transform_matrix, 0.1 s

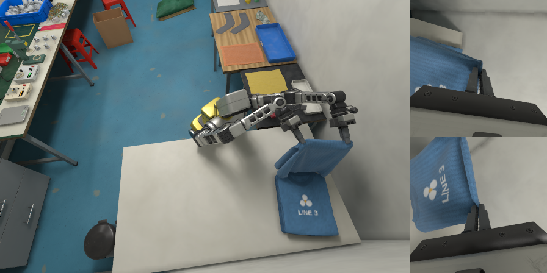R 503 39 1162, 92 -15 -37, 32 -29 90, 5. L 637 192 1159, 79 -43 -43, 33 -29 90, 6. Base. Camera 543 -546 1981, -39 28 -88, 65 76 -4
right matrix: 0.243 0.320 0.916 0.503 0.945 -0.292 -0.149 0.039 0.220 0.901 -0.373 1.162; gripper: 0.005
left matrix: 0.511 0.333 0.792 0.637 0.855 -0.288 -0.431 0.192 0.085 0.898 -0.432 1.159; gripper: 0.006
base: 0.000 0.000 0.000

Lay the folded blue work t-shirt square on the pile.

right matrix: 0.245 0.328 0.913 0.511 0.945 -0.291 -0.149 0.032 0.217 0.899 -0.381 1.147; gripper: 0.004
left matrix: 0.510 0.333 0.793 0.645 0.856 -0.287 -0.430 0.186 0.084 0.898 -0.432 1.145; gripper: 0.005
